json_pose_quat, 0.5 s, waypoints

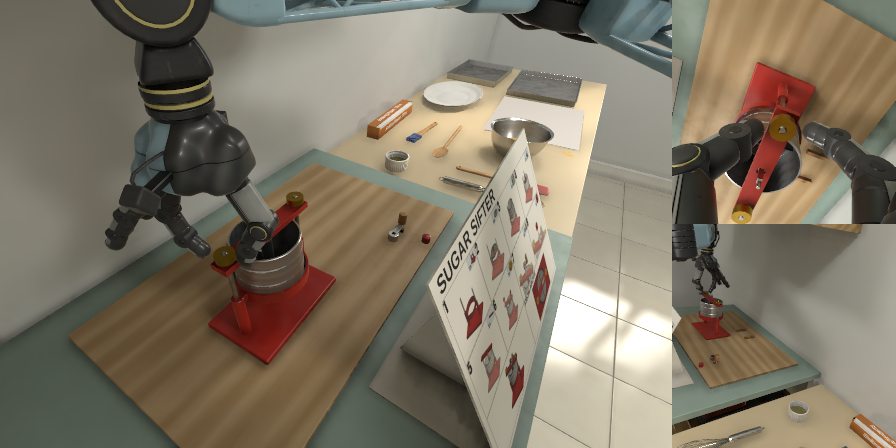R 709 50 211, 0 0 -100, 95 30 0, 38, tips 0 -32 176, 30 123 157, 0 29 178, -30 125 157. Camera 432 248 510, 38 -67 -64, -87 -50 1
{"arm": {"position": [0.709, 0.050, 0.211], "rotation": [0.001, 0.591, 0.806, 0.002], "gripper": 0.038, "thumb": [0.000, -0.032, 0.176], "index": [0.030, 0.123, 0.157], "middle": [0.000, 0.029, 0.178], "ring": [-0.030, 0.125, 0.157]}}

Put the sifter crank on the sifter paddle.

{"arm": {"position": [0.748, 0.008, 0.240], "rotation": [0.002, 0.610, 0.792, 0.003], "gripper": 0.037, "index": [0.030, 0.124, 0.157], "ring": [-0.030, 0.124, 0.157]}}
